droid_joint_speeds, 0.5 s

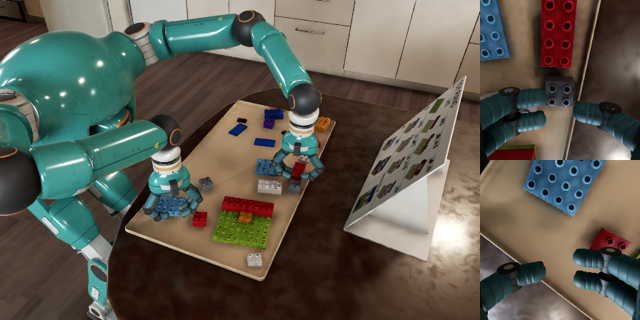R joints 128 68 -93 126 97 -75 35, 417 -131 51, 1 -1 -100, 65 76 0, 24, tips 0 -21 129, 12 19 130, -12 20 130. L joints 130 48 -102 71 -70 75 52, 628 127 46, 0 0 -100, 99 11 0, 23, tips 0 21 129, 12 -20 131, -12 -20 130. Torso joints 326. Base. Camera 832 -648 722, -34 71 -62, 90 43 0

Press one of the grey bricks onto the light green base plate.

[0.00, 0.00, 0.00, 0.00, 0.00, 0.00, 0.00, 0.81, 0.000, 0.000, 0.000, 0.000, 0.000, 0.000, 0.000, 0.000, 0.000, -0.05, -0.02, -0.01, 0.00, -0.03, -0.05, 0.01, 0.81, 0.000, 0.000, 0.000, 0.000, 0.000, 0.000, 0.000, 0.000, 0.000, 0.000, 0.000, 0.000, 0.000]
